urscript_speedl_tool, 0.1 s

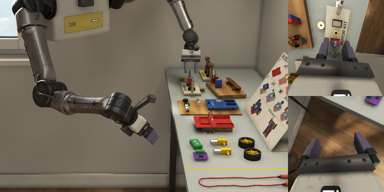R 4 651 1385, 51 74 44, 61 5 -79, 94. L 240 640 2108, -1 88 -47, -100 0 2, 39. Base. Camera 1557, 0 35 94, 100 0 0

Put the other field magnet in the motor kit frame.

speedl(in_tool([0.000, 0.000, 0.000, 0.00, 0.00, 0.00]), a=5) # right
rq_move(0) # right
speedl(in_tool([0.013, -0.035, -0.007, -0.31, 0.07, 0.56]), a=5) # left
rq_move(148) # left
set_base([0.000, 0.000, 0.00])
